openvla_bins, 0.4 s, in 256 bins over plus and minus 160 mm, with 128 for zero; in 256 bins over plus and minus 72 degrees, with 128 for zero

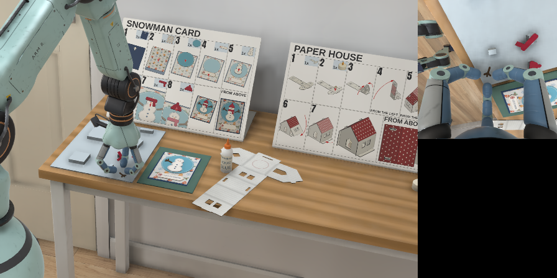R -226 83 1807, -6 86 50, 91 -17 39, 23, tips 0 -21 132, 16 9 132, -16 9 131. Base. Camera 1014, 5 -86 -50

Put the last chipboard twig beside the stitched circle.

128 133 131 130 111 118 44 128 128 129 132 130 130 125 130 130 128 128 128
